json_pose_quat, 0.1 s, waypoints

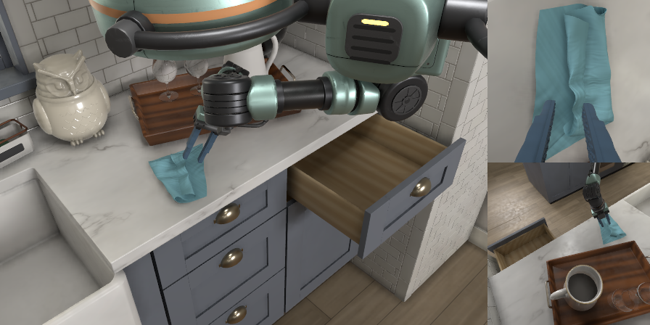R 86 453 968, -23 41 -88, -47 75 47, 30. Camera -714 -56 1695, 71 33 -63, 39 -92 -4
{"arm": {"position": [0.086, 0.453, 0.968], "rotation": [0.054, 0.265, -0.934, -0.235], "gripper": 0.030}}

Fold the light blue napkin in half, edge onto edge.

{"arm": {"position": [0.070, 0.486, 0.985], "rotation": [0.025, 0.340, -0.932, -0.120], "gripper": 0.050}}
